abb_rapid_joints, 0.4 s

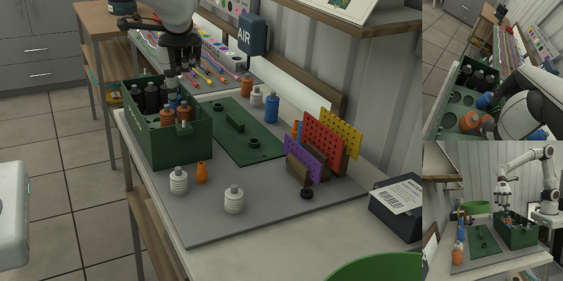R joints -5 10 105 25 68 -109, 566 184 172, 1 2 -100, 27 96 2, 24, tips 21 34 176, 21 98 178, 9 61 100, -14 57 89, -31 57 80. Torso joints 458. Base. Camera 321 -763 612, 30 80 -52, 94 -35 0
MoveAbsJ [-5.2,10.2,104.9,24.6,67.7,-109.4], vmax, fine, tool0;
g_MoveTo 24.2;
Set_thumb [21.0,34.2,176.4];
Set_index [21.2,98.4,178.4];
Set_middle [9.1,61.0,99.6];
Set_ring [-14.0,57.3,89.3];
Set_little [-31.1,56.5,80.0];
Set_torso [458.1];
Set_base [0.0,0.0,0.0];

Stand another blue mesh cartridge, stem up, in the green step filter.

MoveAbsJ [-5.8,14.0,99.7,28.0,55.6,-91.3], vmax, fine, tool0;
g_MoveTo 23.5;
Set_thumb [21.0,34.2,176.5];
Set_index [21.0,97.9,178.3];
Set_middle [9.1,60.7,103.9];
Set_ring [-14.0,57.3,93.4];
Set_little [-30.3,56.5,83.0];
Set_base [-0.1,0.0,0.0];
